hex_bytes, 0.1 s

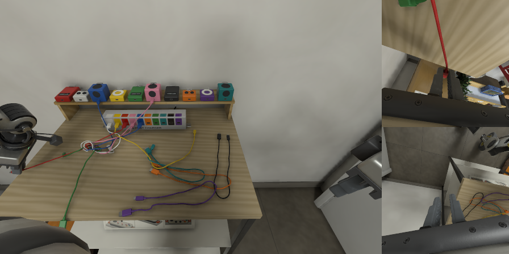R 300 309 165, -8 98 16, -90 0 -44, 19. L -537 446 302, -49 87 -10, 22 0 -98, 11. Base. Head 25 42. Camera 503, 0 67 74, 100 0 0

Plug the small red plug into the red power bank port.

800800800800800800D427DF80C80C800800800FFF800800800800800
